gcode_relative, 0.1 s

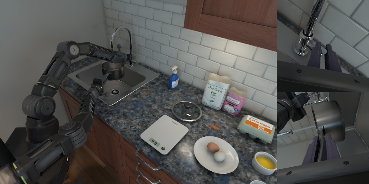R 296 633 995, 23 97 -10, -2 -10 -100, 15. L 487 873 1022, 44 79 -43, 90 -38 22, 11. Camera 504 -433 1687, 1 79 -61, 100 -2 -1

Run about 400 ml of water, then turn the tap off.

T1 G91 G1 X0.0 Y0.0 Z0.0 A0.0 B0.0 C0.0 S0.2
T2 G91 G1 X0.0 Y0.0 Z0.0 A0.0 B0.0 C0.0 S0.0
